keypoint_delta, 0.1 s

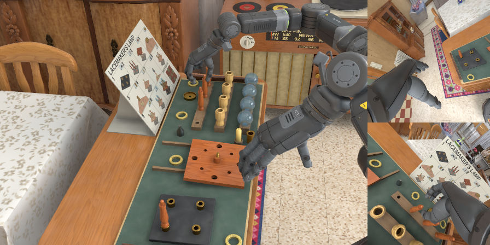R 13 827 1318, 0 100 0, -100 0 -5, 33, tips 15 22 124, 24 71 125, 6 70 126, -10 40 66, -21 39 60. L 141 561 581, 0 100 0, 100 0 4, 96, tips 15 12 123, 21 -106 124, 4 -106 125, -13 -107 122, -28 -104 102. Base. Camera 994, -4 61 79, 100 6 0

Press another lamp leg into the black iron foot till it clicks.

R500513504496499499505500500t500499500r500500500l499500500 B500500500
